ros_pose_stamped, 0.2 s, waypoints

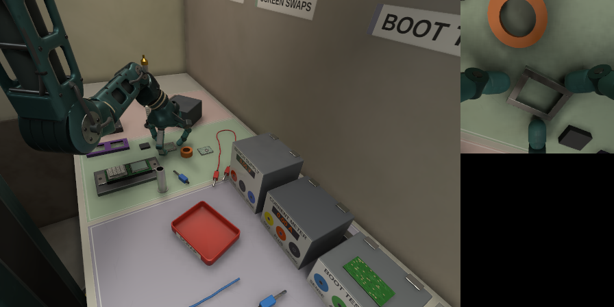R 299 225 6, 1 0 -100, -100 5 -1, 56, tips 0 -36 142, 32 18 142, -31 18 142. Base. Camera 143 -403 468, 43 67 -61, 87 -49 7
pose: {position: {x: 0.2986, y: 0.2247, z: 0.0064}, orientation: {x: -0.688, y: 0.725, z: 0.000, w: 0.004}}
gripper: {position: 0.0559}
thumb: {thumb_x: 0.0000, thumb_y: -0.0362, thumb_z: 0.1420}
index: {index_x: 0.0316, index_y: 0.0182, index_z: 0.1421}
middle: {middle_x: -0.0313, middle_y: 0.0181, middle_z: 0.1420}
base: {forward: 0.0000, left: 0.0000, turn_left: 0.000}

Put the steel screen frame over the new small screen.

pose: {position: {x: 0.2986, y: 0.2247, z: 0.0025}, orientation: {x: -0.688, y: 0.725, z: 0.000, w: 0.004}}
gripper: {position: 0.0469}
thumb: {thumb_x: 0.0000, thumb_y: -0.0313, thumb_z: 0.1360}
index: {index_x: 0.0274, index_y: 0.0161, index_z: 0.1363}
middle: {middle_x: -0.0271, middle_y: 0.0159, middle_z: 0.1362}
base: {forward: 0.0001, left: 0.0000, turn_left: 0.000}
